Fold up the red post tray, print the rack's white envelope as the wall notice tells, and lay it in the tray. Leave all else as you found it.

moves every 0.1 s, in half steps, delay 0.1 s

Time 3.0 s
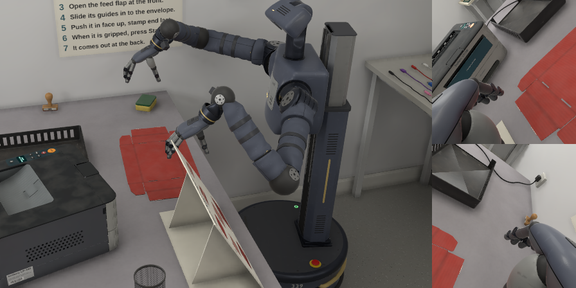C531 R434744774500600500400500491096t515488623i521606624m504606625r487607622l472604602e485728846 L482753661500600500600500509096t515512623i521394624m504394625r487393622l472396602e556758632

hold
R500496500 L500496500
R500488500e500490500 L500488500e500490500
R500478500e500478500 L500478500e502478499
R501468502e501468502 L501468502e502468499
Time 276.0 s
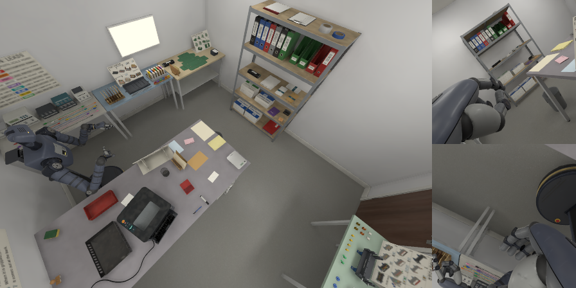C560 R239838427447500585500600500053t515513625i521580625m504581625r488581622l473583609e233862335 L206858503551583522426556461000t532422594i529390621m505460564r490463559l478463555e111891467

B486499567
B486499565
B487499561
R500500498 B488499556
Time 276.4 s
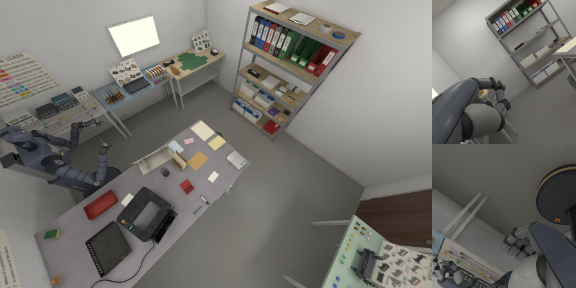C560 R224838446430500572500600500053t515513625i521580625m504581625r488581622l473583609e238862354 L177858514545583532436556447000t532422594i529390621m505460564r490463559l478463555e092891459

B489499551
L502500500 B491499545
B492499539
L502500500 B493499534
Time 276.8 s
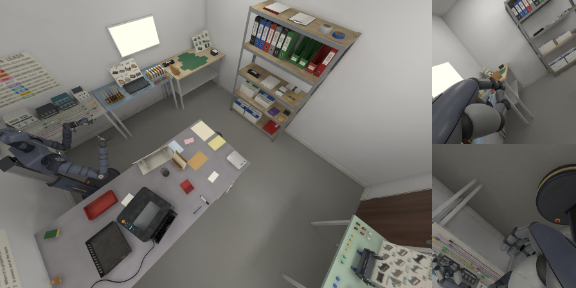C560 R213837456421500562500600500053t515513625i521580625m504581625r488581622l473583609e239862365 L157858517540583538444556439000t532422594i529390621m505460564r490463559l478463555e082891452

R500500498 B494499528
L502498498 B496499522
B497499515
R504500500 B498499509
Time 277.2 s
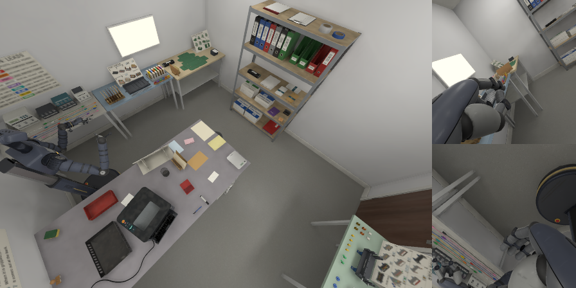C560 R205837462416500555500600500053t515513625i521580625m504581625r488581622l473583609e239862373 L144857518537583542449556434000t532422594i529390621m505460564r490463559l478463555e075891447

L502500502 B500499503
B504499500
B509499500
B514499501
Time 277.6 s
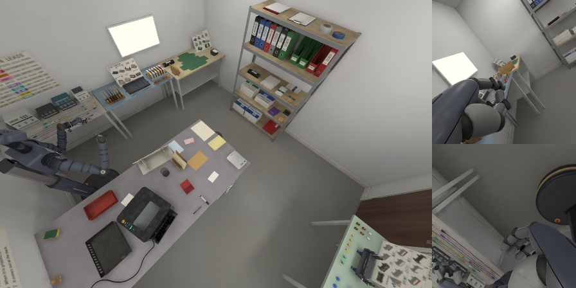C560 R204837463416500554500600501053t515513625i521580625m504581625r488581622l473583609e239862375 L143857518536583542450556434000t532422594i529390621m505460564r490463559l478463555e075891448

B518499502
B523499502
B528499502
B532500503
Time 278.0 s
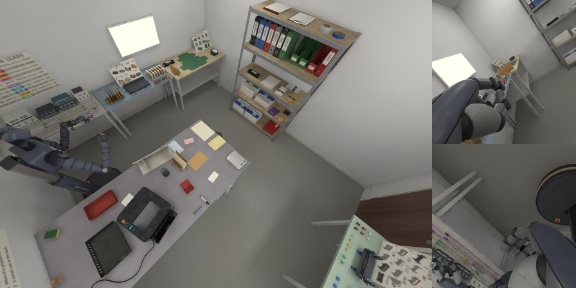C560 R210837470417500555500600500053t515513625i521580625m504581625r488581622l473583609e244862382 L149857526537583542449556434000t532422594i529390621m505460564r490463559l478463555e081891457

B536500504
B541500503
B545500502
B548500501
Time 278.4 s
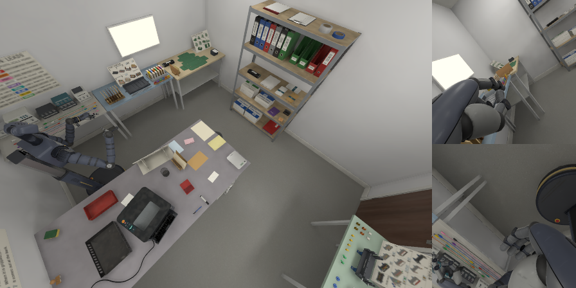C560 R218837484417500556500600500053t515513625i521580625m504581625r488581622l473583609e252862397 L158857541537583541448556435000t532422594i529390621m505460564r490463559l478463555e089891473

B552501500
B556501499
B559501497
B561501495
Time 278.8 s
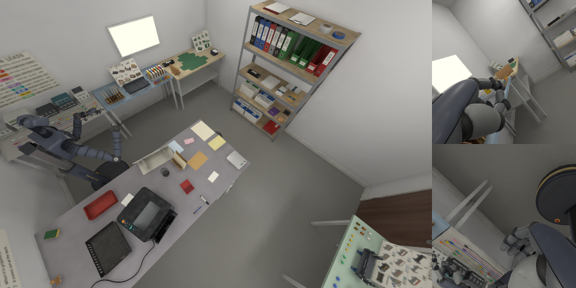C560 R230837504418500557500600500053t515513625i521580625m504581625r488581622l473583609e263862417 L170857561538583541448556436000t532422594i529390621m505460564r490463559l478463555e101891496

B564501494
B567501493
B568500492
B570500491
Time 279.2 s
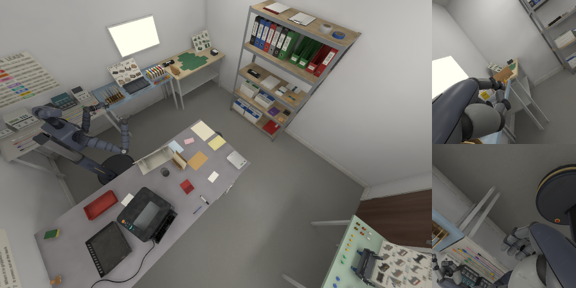C560 R245837528419500558500600500053t515513625i521580625m504581625r488581622l473583609e276862440 L186857586539583540447556436000t532422594i529390621m505460564r490463559l478463555e117891522

B572500492
B572500492
B573500490
B573500490
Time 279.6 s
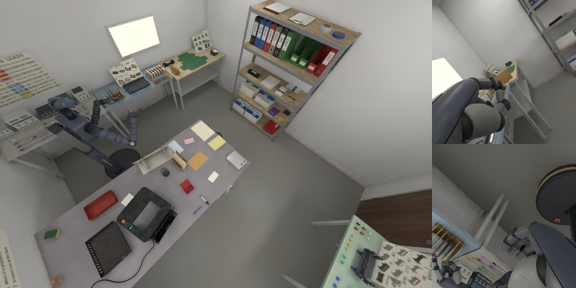C560 R260838550420500560500600500053t515513625i521580625m504581625r488581622l473583609e288862459 L203857610539583539445556438000t532422594i529390621m505460564r490463559l478463555e130891543

B573500490
B573500491
B573500491
B572500491
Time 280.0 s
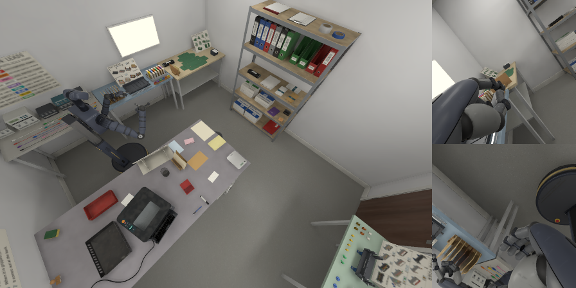C560 R279837575421500562500600500053t515513625i521580625m504581625r488581622l473583609e304862484 L223857637540583538443556439000t532422594i529390621m505460564r490463559l478463555e148891572

B570500491
L500500498 B569500491
B567499491
B564499492
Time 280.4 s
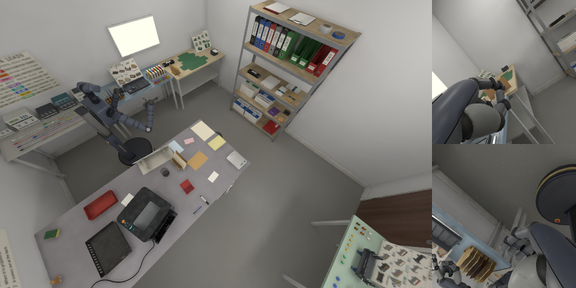C560 R297838600423500564500600500053t515513625i521580625m504581625r488581622l473583609e320862508 L243858662541583537442556440000t532422594i529390621m505460564r490463559l478463555e166891600

B562500494
B559500495
B556500493
B553500493
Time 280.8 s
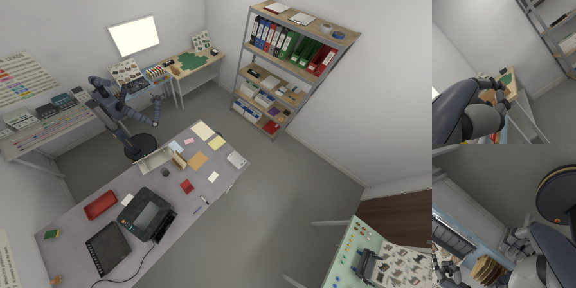C560 R316838623425500566500600500053t515513625i521580625m504581625r488581622l473583609e338862532 L264858687542583536441555442000t532422594i529390621m505460564r490463559l478463555e187891629

B549500494
B545500494
B542500495
B538500496
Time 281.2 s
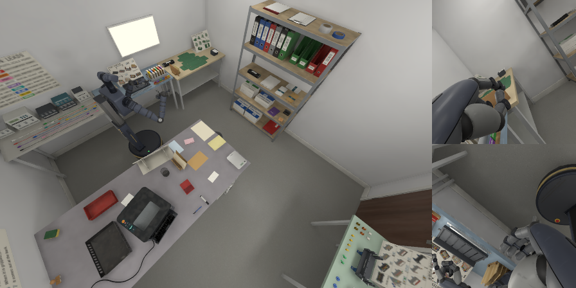C560 R329838639426500567500600500053t515513625i521580625m504581625r488581622l473583609e350862547 L278858703543583535440555443000t532422594i529390621m505460564r490463559l478463555e200891646

B533500496
B528500496
B523500497
B519500498
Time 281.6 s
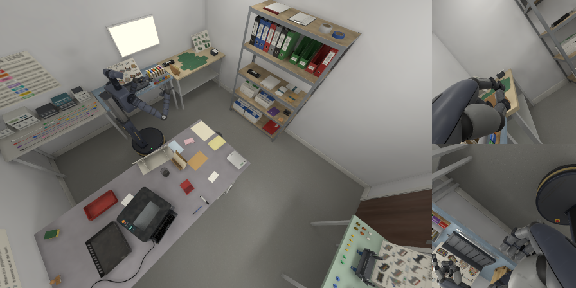C560 R337838648426500568500600500053t515513625i521580625m504581625r488581622l473583609e356862555 L287858713543583535439555443000t532422594i529390621m505460564r490463559l478463555e207891655

B514500498
B509500499
B504500500
B503500500
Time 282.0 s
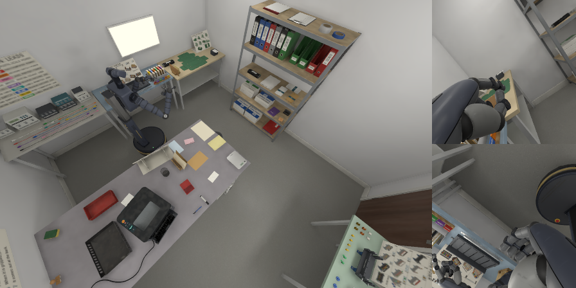C560 R342838653427500568500600500053t515513625i521580625m504581625r488581622l473583609e359862559 L292858718543583535439555444000t532422594i529390621m505460564r490463559l478463555e211891660

B506500499
B510500498
B515500496
B521500493
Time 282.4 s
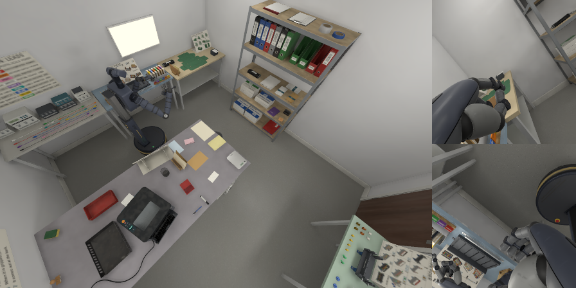C560 R343837654427500569500600501053t515513625i521580625m504581625r488581622l473583609e361862561 L293857720544583535439556444000t532422594i529390621m505460564r490463559l478463555e213891662

B526500491
B530500489
B535499488
B540499486
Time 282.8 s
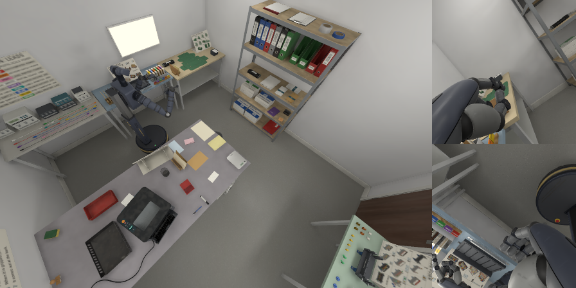C560 R353837661429500571500600500053t515513625i521580625m504581625r488581622l473583609e369862569 L305857729545583533437556446000t532422594i529390621m505460564r490463559l478463555e225891675

B544499487
B548499486
B551499484
B555499483
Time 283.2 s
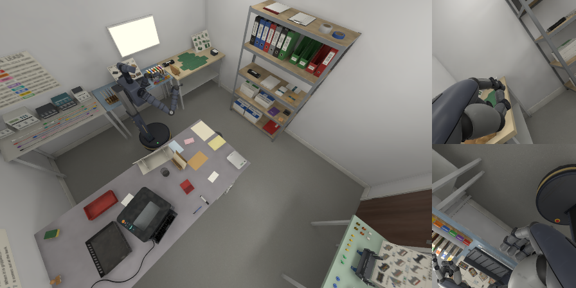C560 R366837670432500573500600500053t515513625i521580625m504581625r488581622l473583609e377862576 L321857740546583532435556449000t532422594i529390621m505460564r490463559l478463555e237891688

B558499482
B561499481
B564499480
L502500500500502500500 B566499479
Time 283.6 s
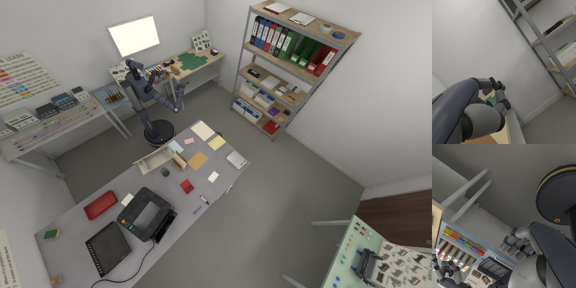C560 R386837683436500577500600500053t515513625i521580625m504581625r488581622l473583609e392862589 L345857755548583529432556452000t532422594i529390621m505460564r490463559l478463555e258891708

B568499478
B570498478
B572498477
B573498478
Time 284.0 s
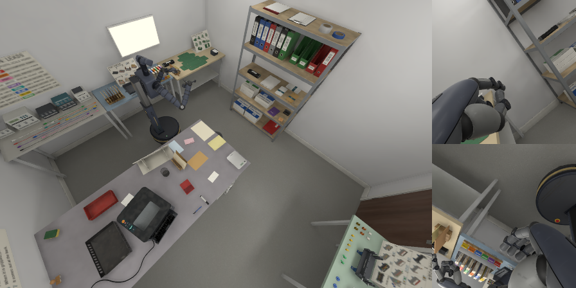C560 R411837697442500581500600500053t515513625i521580625m504581625r488581622l473583609e410862602 L374857771550583525429556458000t532422594i529390621m505460564r490463559l478463555e284891730

B573499478
B573499478
B573498476
B573498476
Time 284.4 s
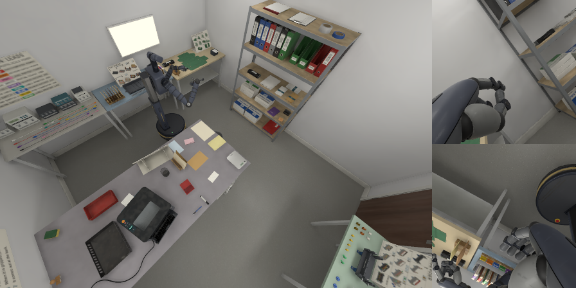C560 R441837712448500586500600500053t515513625i521580625m504581625r488581622l473583609e436862618 L411858788552583521425556463000t532422594i529390621m505460564r490463559l478463555e322891757

B572498478
L500500500 B571499479
B570499479
B568498478
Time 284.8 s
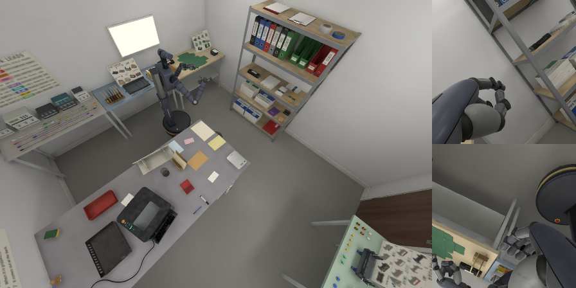C560 R466838721454500589500600500053t515513625i521580625m504581625r488581622l473583609e452862627 L441858799553583518423556468000t532422594i529390621m505460564r490463559l478463555e345891772

B565498478
B563499482
B561499483
B557499481
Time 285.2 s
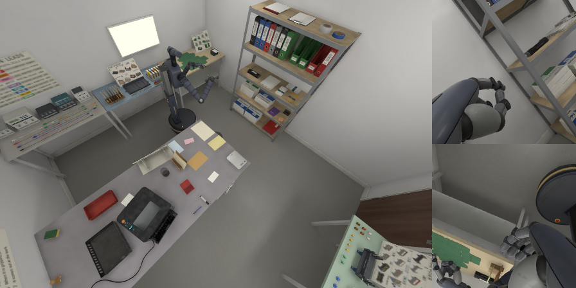C560 R492838729459500591500600500053t515513625i521580625m504581625r488581622l473583609e472862636 L472858809554583515421556473000t532422594i529390621m505460564r490463559l478463555e375891787

L498500500 B554499482
B551499484
B547499486
B542499487
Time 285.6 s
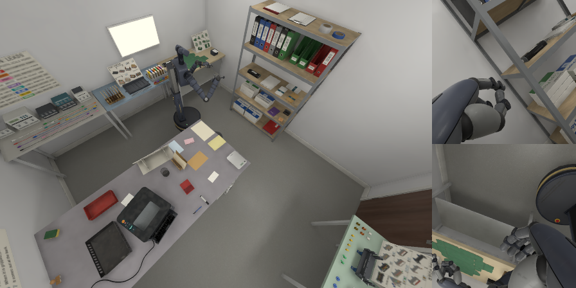C560 R514838734465500594500600500053t515513625i521580625m504581625r488581622l473583609e489862642 L498858815554583511420556478000t532422594i529390621m505460564r490463559l478463555e401891799

B538499489
B534499490
B529500492
B524500494
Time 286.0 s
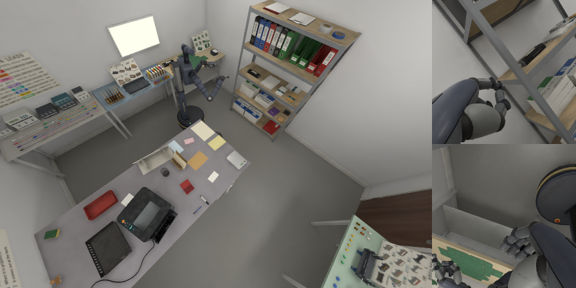C560 R530838737468500595500600500053t515513625i521580625m504581625r488581622l473583609e501862646 L518858818555583509419556481000t532422594i529390621m505460564r490463559l478463555e419891806

B520500494
B515500494
B509500496
B504500497
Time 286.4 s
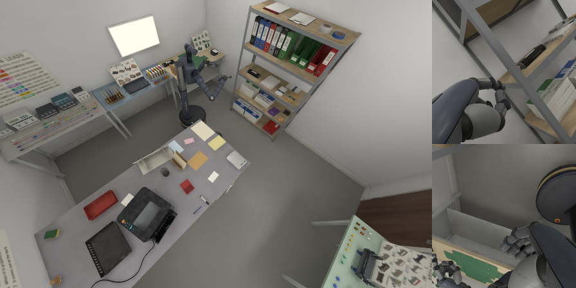C560 R539838739470500595500600500053t515513625i521580625m504581625r488581622l473583609e509862649 L528858821555583508419555482000t532422594i529390621m505460564r490463559l478463555e429891810

hold
hold
hold
hold
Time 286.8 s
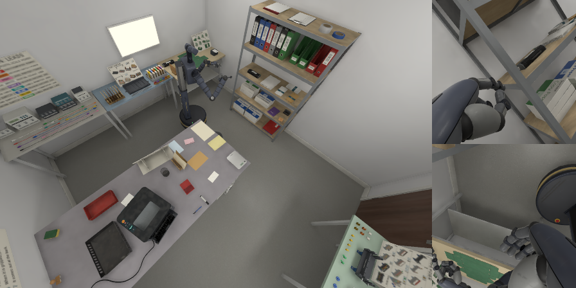C560 R539837738470500595500600500053t515513625i521580625m504581625r488581622l473583609e509862649 L528857820555583508419556482000t532422594i529390621m505460564r490463559l478463555e430891810

hold
hold
hold
B502500499
B506500495
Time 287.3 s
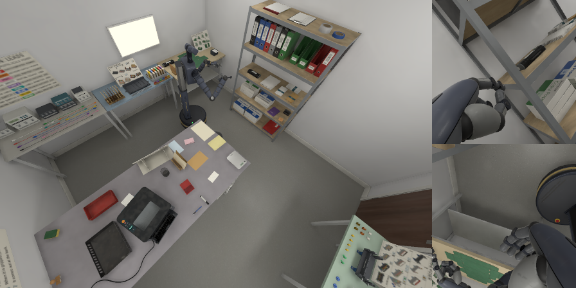C560 R539837738470500596500600500053t515513625i521580625m504581625r488581622l473583609e509862649 L528858820555583508419556482000t532422594i529390621m505460564r490463559l478463555e430891810

B512500490
B518500485
B524500480
B530499475
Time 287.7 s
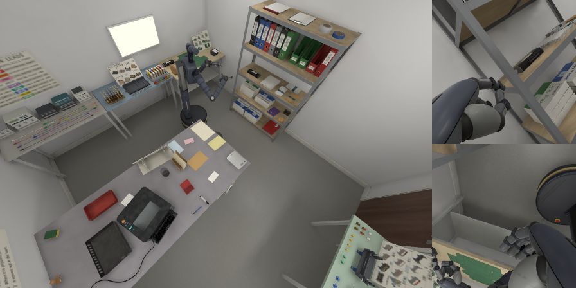C560 R544837737473500596501600500053t515513625i521580625m504581625r488581622l473583609e511862648 L535857819555583507418556485000t532422594i529390621m505460564r490463559l478463555e437891812

B535499471
B539499468
B544499464
R502500498 L502500498 B549498459
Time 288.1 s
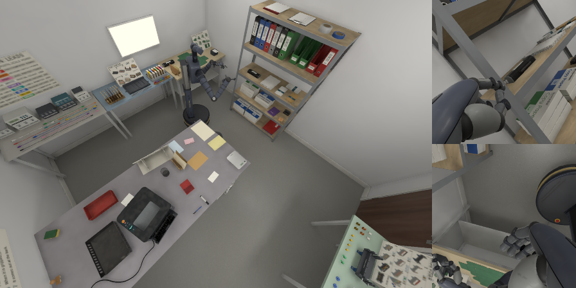C560 R558837731482500598500600500053t515513625i521580625m504581625r488581622l473583609e517862646 L556857814556583502417556492000t532422594i529390621m505460564r490463559l478463555e457891815

B553498455
R502502498 B557498452
B560497449
B563497446
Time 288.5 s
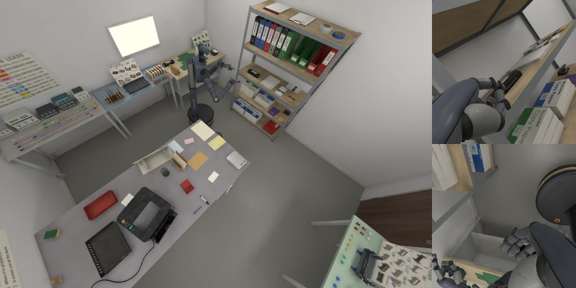C560 R580837718497500600500600500053t515513625i521580625m504581625r488581622l473583609e527862639 L592857800555583493417556505000t532422594i529390621m505460564r490463559l478463555e500891817

L502500498 B566497445
B568496443
B570496440
B571496441
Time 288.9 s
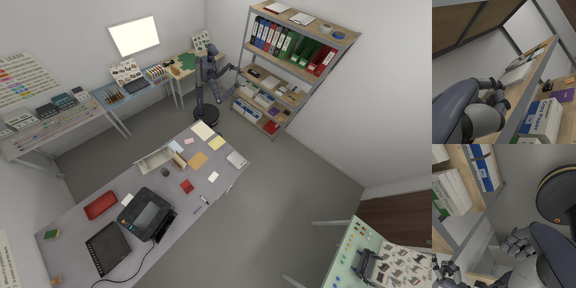C560 R603837700515500599500600500053t515513625i521580625m504581625r488581622l473583609e537862631 L629858778553583483419556520000t532422594i529390621m505460564r490463559l478463555e541891811

B572496440
B572496439
R500500498 B572496440
B572495440
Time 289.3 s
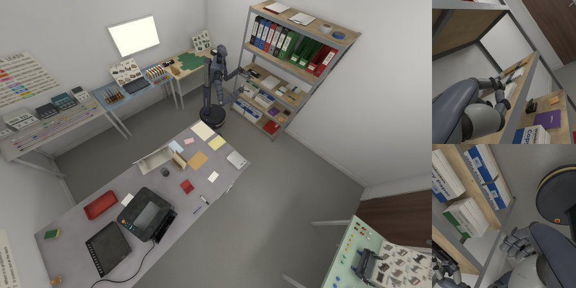C560 R623838676533500594500600500053t515513625i521580625m504581625r488581622l473583609e546862621 L664858748549583474424556534000t532422594i529390621m505460564r490463559l478463555e584891796

B571495440
B569496444
B567496446
B565496446
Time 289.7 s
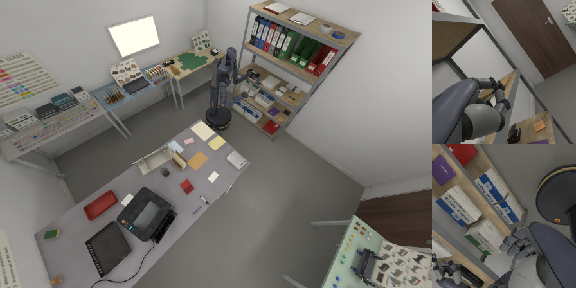C560 R637838652548500588500600500053t515513625i521580625m504581625r488581622l473583609e551862612 L689858717544583466431555546000t532422594i529390621m505460564r490463559l478463555e613891781

B562496449
B558497453
B555497455
B551497458
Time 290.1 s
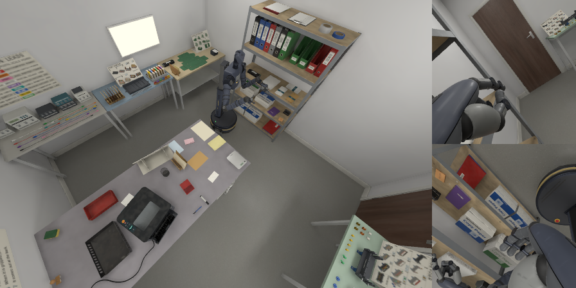C560 R647838627562500579500600500053t515513625i521580625m504581625r488581622l473583609e555862601 L708858682538583459439555557000t532422594i529390621m505460564r490463559l478463555e644891758

B547498462
L498498502 B542498467
B537498470
B532499475
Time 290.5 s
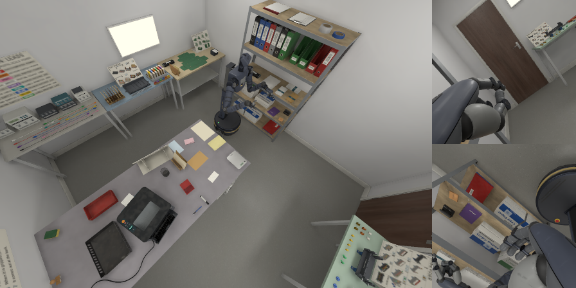C560 R652838604572500569500600500053t515513625i521580625m504581625r488581622l473583609e557862591 L720858650532583454448555565000t532422594i529390621m505460564r490463559l478463555e669891732

R498498502 B526499482
B521499485
R500498504 L500500504 B515499489
B510499494
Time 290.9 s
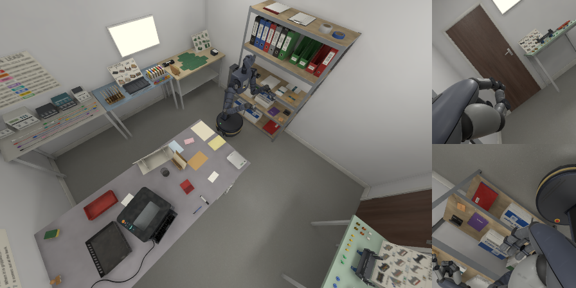C560 R653838593577500564500600500053t515513625i521580625m504581625r488581622l473583609e559862587 L724858635529583452452556568000t532422594i529390621m505460564r490463559l478463555e677891722

L498498504
B502499498
B504499497
B508499496
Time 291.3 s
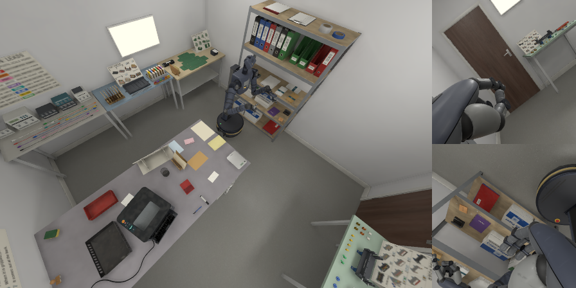C560 R654837592577500564500600500053t515513625i521580625m504581625r488581622l473583609e560862586 L725857634529583452453556568000t532422594i529390621m505460564r490463559l478463555e679891720

B512499497
B516499498
B520499499
B524500500
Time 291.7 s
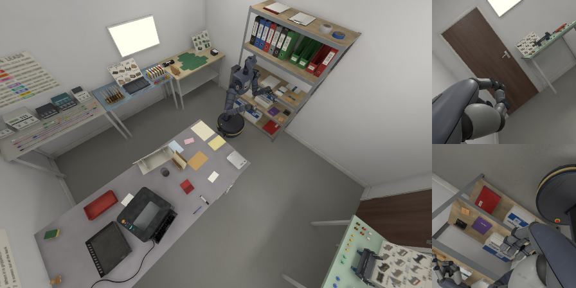C560 R656837587578500562500600500053t515513625i521580625m504581625r488581622l473583609e562862582 L728857627528583452454556569000t532422594i529390621m505460564r490463559l478463555e684891714

B527500501
B530500500
B534500499
B537500499
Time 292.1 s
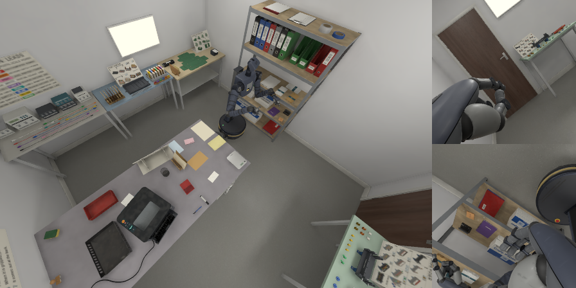C560 R661837578579500561500600500053t515513625i521580625m504581625r488581622l473583609e567862576 L734857617527583451455556570000t532422594i529390621m505460564r490463559l478463555e691891706

B540500498
B544500497
B547501496
B549501495
